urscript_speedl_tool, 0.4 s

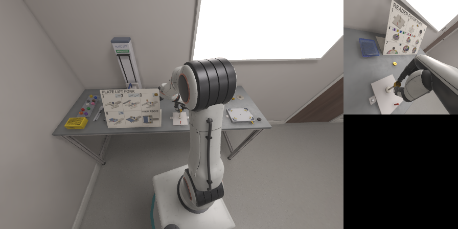R 74 660 620, 1 100 1, 80 -1 59, 8, tips 23 45 177, 23 84 178, 9 64 89, -15 61 79, -31 59 72. Base. Camera 767, 0 76 65, 100 0 0

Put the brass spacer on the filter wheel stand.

speedl(in_tool([-0.002, -0.001, 0.025, 0.00, 0.00, 0.00]), a=5)
rq_move(255)
set_thumb([0.000, 0.000, 0.000])
set_index([0.000, 0.000, 0.000])
set_middle([0.000, 0.000, 0.000])
set_ring([0.000, 0.000, 0.000])
set_little([0.000, 0.000, 0.000])
set_base([0.000, 0.000, 0.000])
